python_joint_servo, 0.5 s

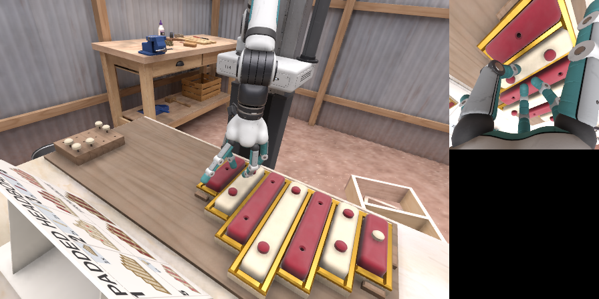R joints -26 36 109 1 35 -64, 514 228 114, 0 1 -100, 0 100 1, 28, tips 0 -23 147, 112 -36 130, 13 18 147, -13 18 146, -113 -37 129. Torso joints 718. Base. Camera 961 424 474, -73 -41 -54, -54 84 9
arm.servo_j([-0.457, 0.626, 1.894, 0.016, 0.616, -1.122])
arm.gripper.move(0.028)
arm.move_thumb(0.000, -0.023, 0.147)
arm.move_index(0.112, -0.036, 0.130)
arm.move_middle(0.013, 0.018, 0.147)
arm.move_ring(-0.013, 0.018, 0.146)
arm.move_little(-0.113, -0.037, 0.129)
torso.move(0.718)
base.move(0.000, 0.000, 0.000)

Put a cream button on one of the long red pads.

arm.servo_j([-0.204, 0.570, 2.000, 0.007, 0.569, -1.367])
arm.move_index(0.113, -0.037, 0.129)
arm.move_middle(0.013, 0.017, 0.147)
arm.move_ring(-0.014, 0.018, 0.147)
